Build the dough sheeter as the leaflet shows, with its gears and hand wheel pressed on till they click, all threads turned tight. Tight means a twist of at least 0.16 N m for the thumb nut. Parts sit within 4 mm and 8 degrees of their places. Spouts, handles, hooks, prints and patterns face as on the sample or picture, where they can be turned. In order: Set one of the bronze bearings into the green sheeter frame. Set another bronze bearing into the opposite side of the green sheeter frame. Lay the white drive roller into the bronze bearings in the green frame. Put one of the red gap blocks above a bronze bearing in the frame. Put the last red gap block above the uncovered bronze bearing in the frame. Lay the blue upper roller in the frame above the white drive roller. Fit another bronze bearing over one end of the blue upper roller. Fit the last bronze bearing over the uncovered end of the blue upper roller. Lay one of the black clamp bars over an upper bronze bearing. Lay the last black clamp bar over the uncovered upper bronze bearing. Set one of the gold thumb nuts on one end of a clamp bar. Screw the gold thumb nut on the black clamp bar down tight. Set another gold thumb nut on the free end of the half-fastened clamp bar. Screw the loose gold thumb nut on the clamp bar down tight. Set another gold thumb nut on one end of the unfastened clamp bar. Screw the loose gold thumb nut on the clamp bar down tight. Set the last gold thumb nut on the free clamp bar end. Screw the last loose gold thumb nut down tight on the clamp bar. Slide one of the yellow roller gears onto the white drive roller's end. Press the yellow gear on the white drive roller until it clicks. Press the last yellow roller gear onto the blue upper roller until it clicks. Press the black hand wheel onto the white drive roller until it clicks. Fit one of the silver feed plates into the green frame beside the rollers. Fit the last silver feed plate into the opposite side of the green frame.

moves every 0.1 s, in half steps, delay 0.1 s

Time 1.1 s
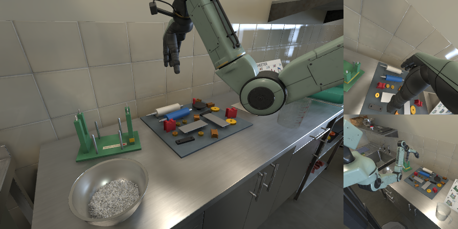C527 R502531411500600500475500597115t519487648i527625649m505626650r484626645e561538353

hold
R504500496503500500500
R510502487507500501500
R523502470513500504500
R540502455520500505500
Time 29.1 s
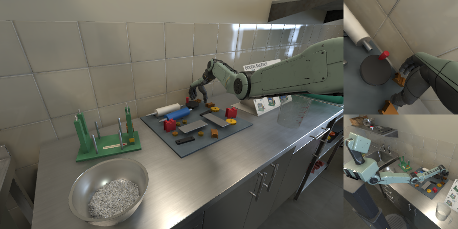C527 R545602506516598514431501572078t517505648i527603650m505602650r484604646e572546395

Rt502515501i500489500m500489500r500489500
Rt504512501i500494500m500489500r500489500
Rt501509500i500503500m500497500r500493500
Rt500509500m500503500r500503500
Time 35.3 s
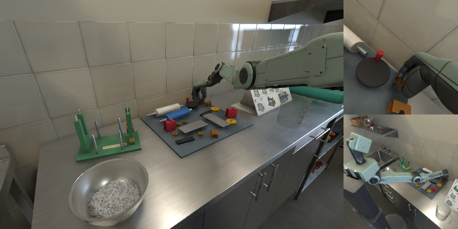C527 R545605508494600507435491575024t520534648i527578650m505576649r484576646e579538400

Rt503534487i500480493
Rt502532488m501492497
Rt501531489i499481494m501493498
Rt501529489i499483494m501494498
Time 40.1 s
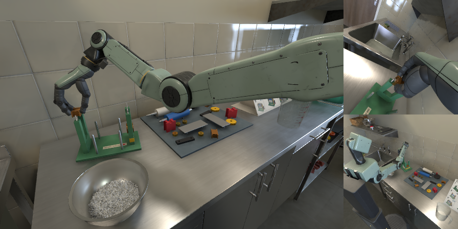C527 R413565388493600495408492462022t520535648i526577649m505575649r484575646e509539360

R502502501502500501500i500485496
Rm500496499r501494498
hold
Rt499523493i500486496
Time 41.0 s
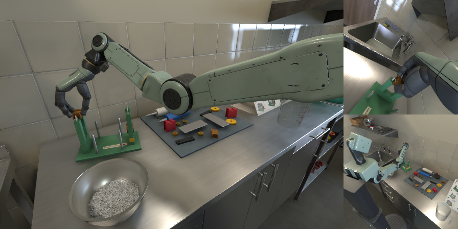C527 R413567388493600496408492462022t519535649i527577650m505575649r484575646e509541360

R498518499i500489497
R500528500t499521494
R500536500t500523493i500487496m500497499
R500546500
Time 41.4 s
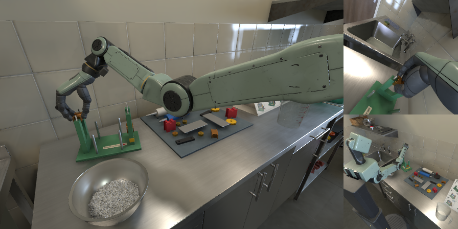C527 R412571388493600496407492463023t520535649i527578650m505575649r484575645e509542359

R500554500502500501500t499522493
R500556500
R500550500
R500536500
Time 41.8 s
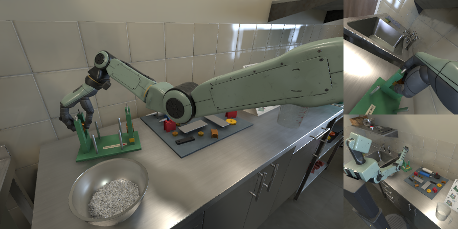C527 R412583388493600497407493463022t520535649i527577650m505575649r484575645e511547358

R502526501
R500518500
R500514500
R500508500
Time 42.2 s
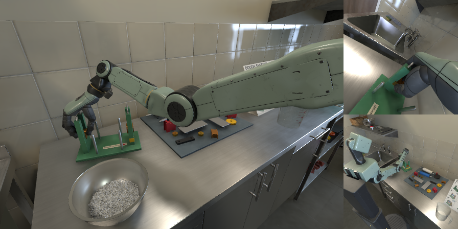C527 R412590388493600497407492463022t520535649i527577650m505575649r484575645e512549357

hold
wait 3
R500500500t499518495i500490497m500498500r500497499
Rt500507498i500496499m500499500r500499500
Rt500499500i500501500m500501500r500501500
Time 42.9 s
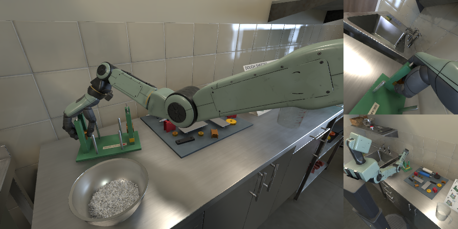C527 R412591388493600497407492463023t520535649i527577650m505575649r484575645e512549357

hold
Ri500501500m500501500r500501500
Rt499500500i500501500m500501500r500501500
Rt500498500i500502500m500503500r500503500
Rt500495500i500505500m500505500r500506500
Ri500504500m500505501r500506500
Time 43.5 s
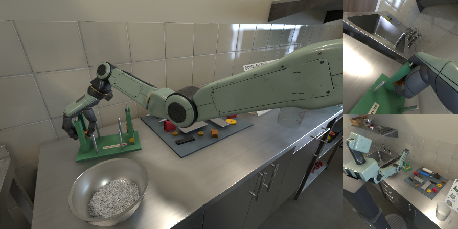C527 R412591388493600497407492463029t520532649i527581650m505578649r484578645e512549357

Rt500498500i500502500m500504501
Rr500502500
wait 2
R500492500
R500482500
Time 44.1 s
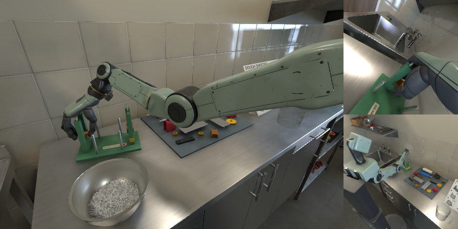C527 R412591388493600497407492463036t520529649i527584650m505583650r484584645e512549357

R500468500
R503458500
R500444500
R500434500
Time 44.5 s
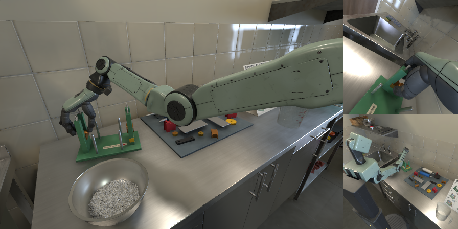C527 R412585388493600497407492463036t520529649i527584650m505583650r484584645e511548357

R500436500
R500448500
R500466500
R500478500
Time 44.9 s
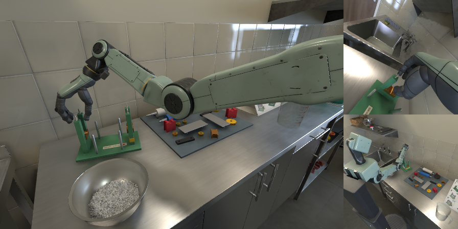C527 R412571388493600497407492463036t520529649i527584650m505583650r484584645e510543359

R500490500
hold
R500500500
hold
hold
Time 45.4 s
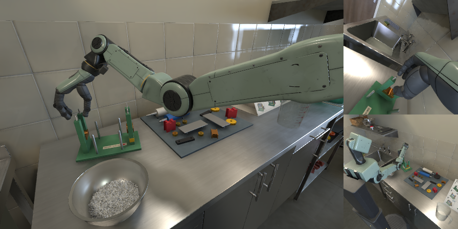C527 R412568388493600497407492463036t520529649i527584650m505583650r484584645e509542359

R500492500e500492500
R500478500e500478500
R500462500e500462500
R501452498e499454502
R501444498e497450500
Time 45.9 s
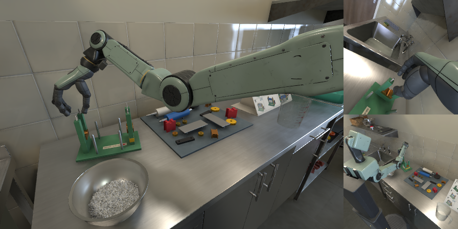C527 R412564388493600497407492463036t520529649i527584650m505583650r484584645e509537359

R500448500e497452500
R500454500e499456502
R500458500e500458500
R500458500e500456500
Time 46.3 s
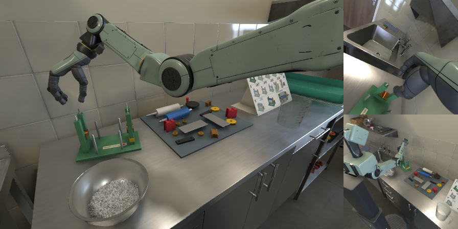C527 R412552388493600497407492463036t520529649i527584650m505583650r484584645e509526359

R500458500e500456500
R500462500e500458500
R500474500e501466498
R500490500
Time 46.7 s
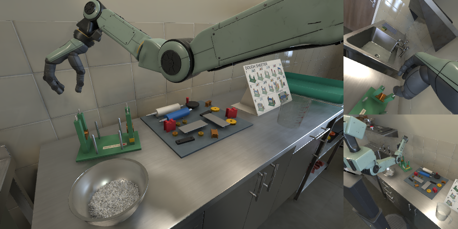C527 R412543388493600497407492463036t520529649i527584650m505583650r484584645e509517359

hold
hold
hold
hold
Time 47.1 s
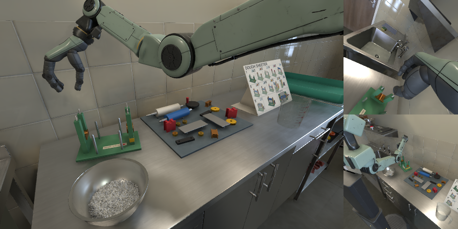C527 R412542388493600497407492463036t520529649i527584650m505583650r484584645e509515359

R508500506501504498500t500499500i500501500m500502500r500502500
R516506516500508497500t500495500i500505500m500505500r500505500
R528516530500512497500t500492500i500508500m500508500r500508500
R541524543500518497500t500490500i500510500m500510500r500510500
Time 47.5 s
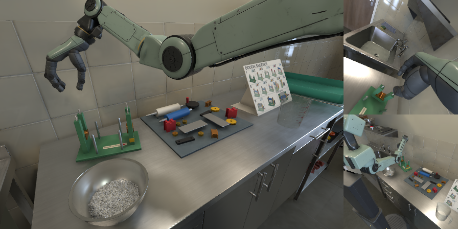C527 R414543390494600497406493466038t520527649i527585650m505585650r484586645e510516359

R556532559499526494500t500492500m500508500
R571538569497534493500i500504500
R579540575499538494500
R582542577499540494500
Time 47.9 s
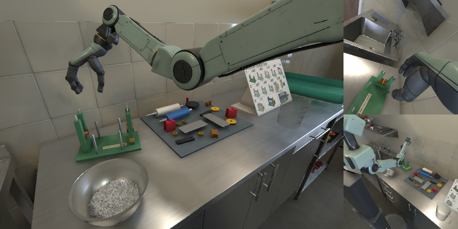C527 R426549402497600497401496485058t519518649i527595650m505595650r484595645e518525362

R580542578499540494500
R580544578499542494500
R580544578499542494500
R580546581500542497500
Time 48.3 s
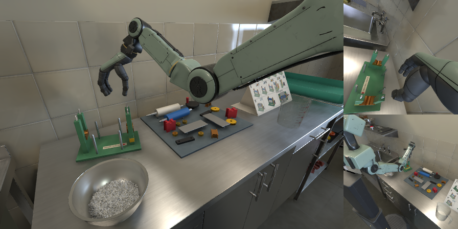C527 R444559419499600496401500516059t520517649i527595650m505596650r484596645e529536364

R579546582500542497500
R579546582500542497500
R576546580501540498500
R575546582503538500500
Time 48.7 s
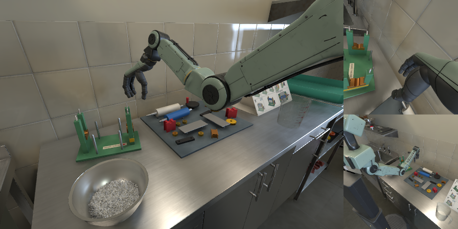C527 R462569438500600495412502547059t520517649i527595650m505596650r484596645e539542366

R575548582504536498500
R573550581504536498500
R571550577504534498500
R567548572504530498500
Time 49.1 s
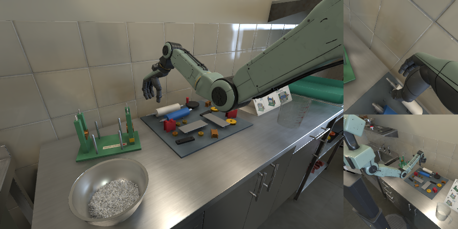C527 R478580456499600496429502570059t520517649i527595650m505596650r484596645e547544369

R558540560504524498500
R545532547506518499500
R530522531506512499500
R516512516504506498500
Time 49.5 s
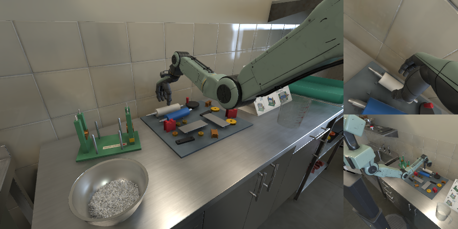C527 R492589469500600498444501583059t520517649i527595650m505596650r484596645e552544372

R507504507
hold
R500500500500500500500
hold
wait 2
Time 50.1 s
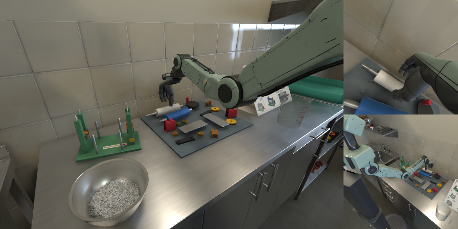C527 R494591472500600500446500584059t520517649i527595650m505596650r484596645e552544372

R500506500
R497514500
R497526500
R497536500
R499538502
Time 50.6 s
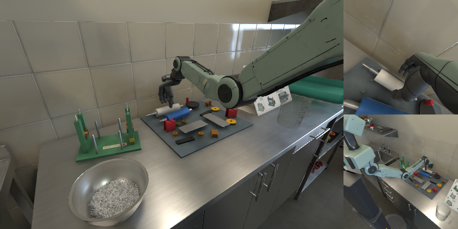C527 R494594472500600500446501584059t520517649i527595650m505596650r484596645e552543372

R499532502
R500522500502502501500
R501514498
R501508498500500500500
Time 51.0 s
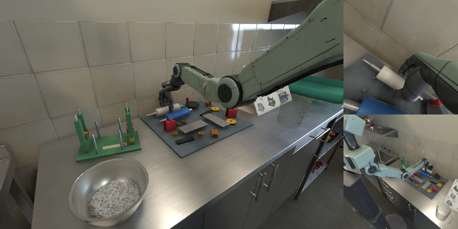C527 R493601472500600500446500584059t520517649i527595650m505596650r484596645e552544372

R500502500
hold
Rt500504500i500498500m500498500r500498500
Rt500507500i500495500m500494500r500495500
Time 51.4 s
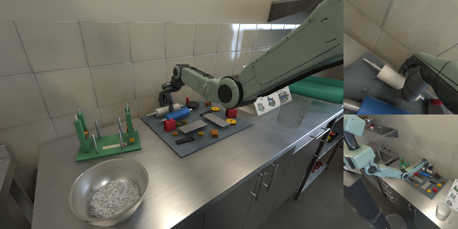C527 R493602472500600500446500584059t520517649i527595650m505596650r484596645e552544372

Rt500510500i500491500m500491500r500491500
Rt500511500i500490500m500490500r500490500
Rt500500499i500499500m500499500r500494500
Rt501510498i500495499m500498499r500497500
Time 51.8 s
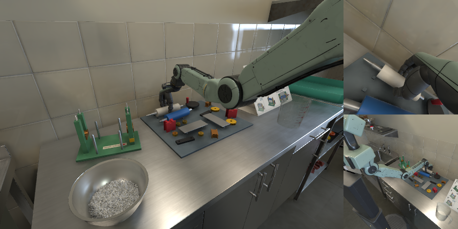C527 R494602472500600500446500584043t520525649i527587650m505587650r484587645e552544372

Rt502526493i499487497m500494498r500496499
Rt504540487i499478494m501489496r500494499
Rm501489496
Rt503539486i500475493m501486496r501494499
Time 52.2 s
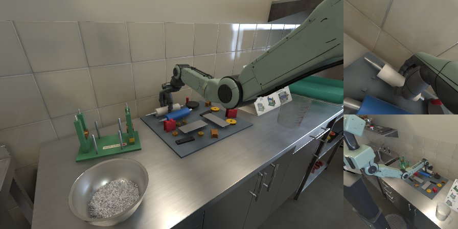C527 R494602472500600500446500584040t520528648i527587650m505587650r483585645e552544372

Rr501494498
hold
Ri500476493m500488496
Rt501536488i499478494m500489497
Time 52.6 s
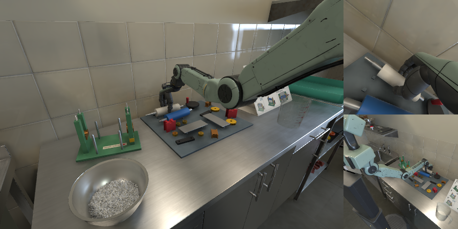C527 R494602472500600500446500584039t521528648i527586650m505586650r484584645e552544372

R500492500t501535489i499479495r500496499
R498480499t501533489i499480495m500490497
R498458499t501532490i500481495
R496438495504496498500t500530490m501491497
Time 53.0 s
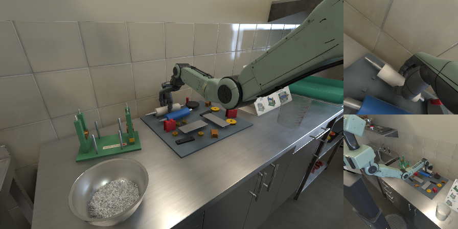C527 R493600472500600499446501584039t521528648i527586650m505586650r484584645e552544372

R483428479508482489500t500529491i500482495r500497499
R469432461512468479500i500483496
R458440451516458474500t500528492
R458450446518454471500
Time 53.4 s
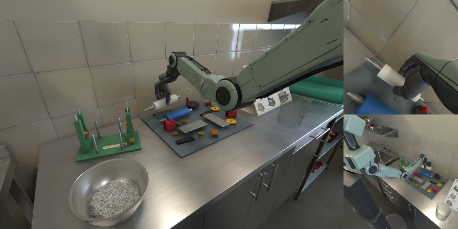C527 R489587467510599508433501574039t521528648i527586650m505586650r483584645e550545370

R458450441519452469500
R463450437519452469500
R466448437518454471500
R468448434518454471500t499530491i500482496
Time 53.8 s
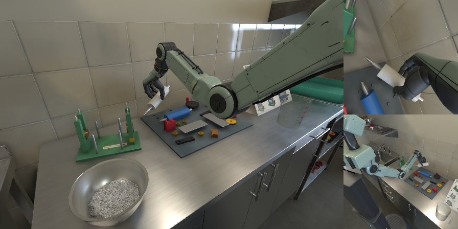C527 R481576455526592529412510547039t521528649i527586650m505586650r483584645e544547364

R471444433519454469500t499531490i500482495r501497500
R473444430519454469500
R477444428519452469500
R480444427519452469500t500532490i499481495m500490497r500496499
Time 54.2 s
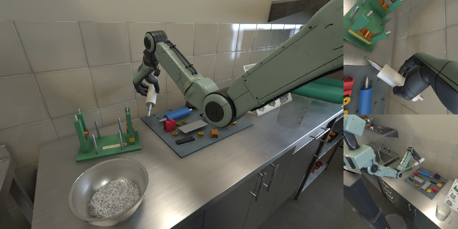C527 R476565441531580552405526516039t520528648i528586650m506586650r484584645e539549356

R482442424520454468500r500495499
R485442421520456468500t500533490
R488448420519454469500
R487454425517454468500
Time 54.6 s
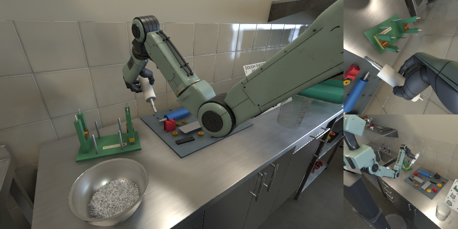C527 R472552426525563573412547489039t521528648i527586650m505586650r484584645e535552348

R481464430515454469500
R470474438513454468500t499531490
R461490448510454465500
R451500456505454465500
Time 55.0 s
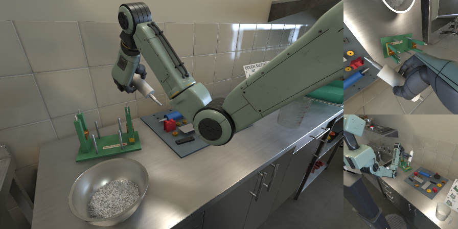C527 R466546412509550586435568468039t520528648i527586650m505586650r484584645e530552341

R442514464502454462500
R436524470499454463500
R432534472496456463500
R432540472494456464500
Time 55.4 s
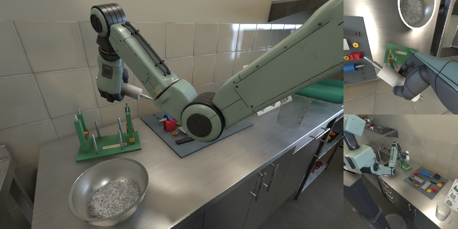C527 R452550404493549587471582451039t520528648i527586650m505586650r484584646e522548338

R436542470493456465500
R444540468492458470500
R462540474493468478500
R479540481496480488500
